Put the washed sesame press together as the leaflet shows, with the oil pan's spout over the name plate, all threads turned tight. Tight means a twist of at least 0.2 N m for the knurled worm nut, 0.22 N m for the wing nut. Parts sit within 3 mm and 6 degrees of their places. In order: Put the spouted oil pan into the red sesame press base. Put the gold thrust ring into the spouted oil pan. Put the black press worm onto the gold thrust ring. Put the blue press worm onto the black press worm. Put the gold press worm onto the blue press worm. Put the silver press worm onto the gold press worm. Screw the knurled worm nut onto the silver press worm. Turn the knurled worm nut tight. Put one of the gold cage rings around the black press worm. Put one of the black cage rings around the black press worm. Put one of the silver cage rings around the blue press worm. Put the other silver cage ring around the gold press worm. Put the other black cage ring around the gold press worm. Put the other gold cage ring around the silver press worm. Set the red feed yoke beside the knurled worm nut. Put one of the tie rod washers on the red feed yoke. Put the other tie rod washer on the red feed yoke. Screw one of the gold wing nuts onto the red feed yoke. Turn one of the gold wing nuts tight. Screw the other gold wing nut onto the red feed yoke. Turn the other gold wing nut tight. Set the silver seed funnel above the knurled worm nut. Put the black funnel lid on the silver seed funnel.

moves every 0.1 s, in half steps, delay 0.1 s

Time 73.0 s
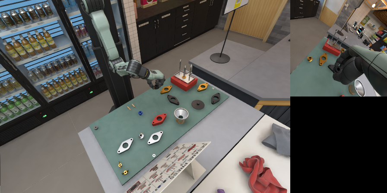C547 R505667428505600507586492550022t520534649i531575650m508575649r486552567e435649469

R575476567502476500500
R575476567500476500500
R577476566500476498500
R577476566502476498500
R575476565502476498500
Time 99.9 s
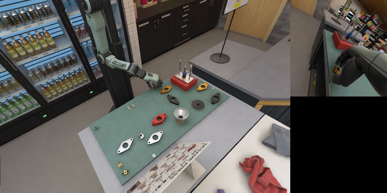C547 R500706467509599505599490509041t519526649i531586650m508586650r486549580e400655513

Rt500505500i500495500m500495500
Rt500504500i500495500m500495500
Rt500504500i500495500m500495500
Rt500504500i500495500m500495500
Rt500504500i500495500m500495500
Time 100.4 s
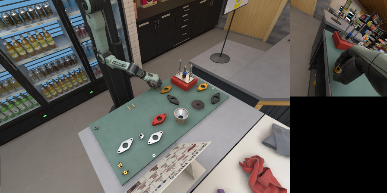C547 R500706467509599505599490509024t520534649i531577650m508578650r486549580e400655513

Rt500502500i500495500m499500500
Rt500503499i499499499m500499499
Rt500507498i499498499m500497499r500500498
Rt501509498i499497499m500495499r500500496
hold
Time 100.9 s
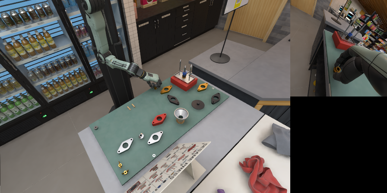C547 R500706467509599505599490509020t520536649i531575650m508576650r486549579e400655513

Ri499496499m500495498r500500496
Rt500508498r500500497
Rr500500497
Rr500501497
R500492500
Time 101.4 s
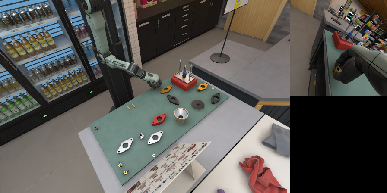C547 R500706467509599505599490509019t520537649i531574650m508575650r487549573e400655513

R500480500t500509498i500495499r500501497
R506458501r500501497
R518432502r500501497
R537422505500498500500r500501498
R560428508500496500500t501510497r500501499
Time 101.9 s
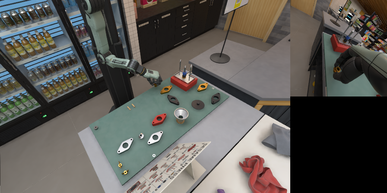C547 R501696467510599505599490509019t519537649i531574650m508575650r486551569e401655511

R576434512500494500500t501511497m500495498
R580438512500494500500i499495498
R582440513502494500500t501511497m499494498
R580440514502494500500
R580440514500494500500
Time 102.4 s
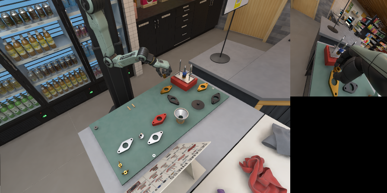C547 R521678470509599505599490514019t520537649i531574650m508575650r486551567e418656498

R580438514500494498500
R580440514502494498500
R580440512502494498500
R576444510500492500500
R570452511500484500500
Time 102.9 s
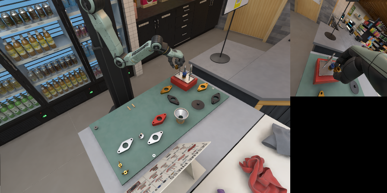C547 R544661474509599506598490519018t520537649i531573650m507575650r486551567e442652488

R554466509500470498500
R531486504500456498500
R516498500500448498500
R512502500500444500500
R510506501500444500500
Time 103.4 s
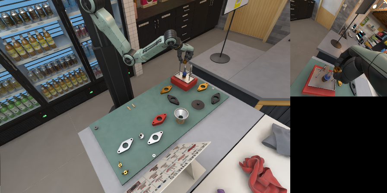C547 R557654476506600507586491550018t520537649i531573650m507575650r486551567e461643481

R510506501502444500500
R508506501500444500500
R508506499500444500500
R506508501500448500500
R506508501500452500500
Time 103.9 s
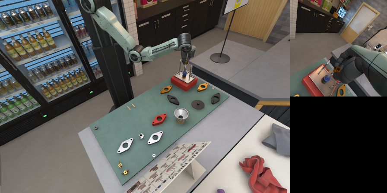C547 R559656476501600509547491588018t520537649i531573650m507575650r486551567e475632474

R504506501500460500500
R502502500500472500500
R500500500498484500500
R500500500
Rt500509498i499496499m501495498
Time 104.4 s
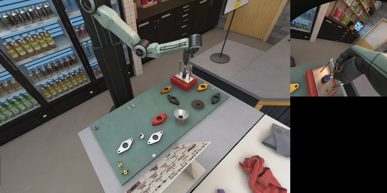C547 R560658477498600509516491598018t520537649i531573650m507575650r486551567e484623472

Rt500507498i499497499m501496498
hold
hold
hold
hold
R498500500
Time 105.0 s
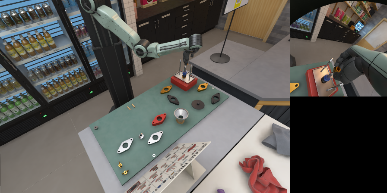C547 R560658477498600509516492598019t519537649i531574650m508575650r486551567e484623472

R498504500
R500508498
R500508498
R500508498
R498510498500498500500
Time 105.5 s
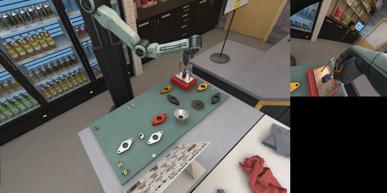C547 R560660476498600509516492598019t519537649i531574650m508575650r486551567e484623472

R498510500
R500510500
R500510500
R500510500
R500510500
